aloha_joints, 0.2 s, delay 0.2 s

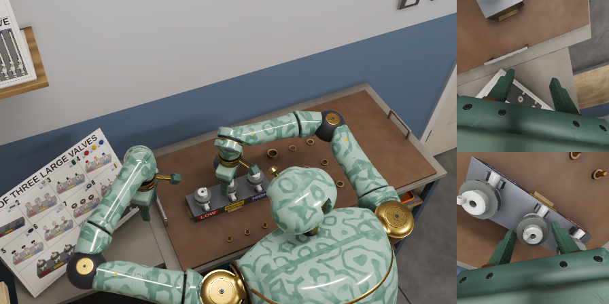R joints 121 4 -94 87 -109 106 3, 494 50 96, 0 0 -100, -71 70 0, 63. L joints 126 63 -90 113 150 -128 -27, 478 308 147, 0 0 -100, -83 55 0, 62. Torso joints 177. Base. Camera -317 419 1348, 58 -26 -78, -40 -91 1
[2.197, 1.105, -1.578, 1.968, 2.624, -2.229, -0.473, 0.57, 2.110, 0.064, -1.644, 1.511, -1.902, 1.849, 0.058, 0.57, 0.177, 0.000, 0.000, 0.000]

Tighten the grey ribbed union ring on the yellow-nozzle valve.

[2.194, 1.106, -1.577, 1.968, 2.620, -2.227, -0.475, 0.57, 2.143, 0.063, -1.686, 1.518, -1.845, 1.794, -0.811, 0.57, 0.178, 0.000, 0.000, 0.000]
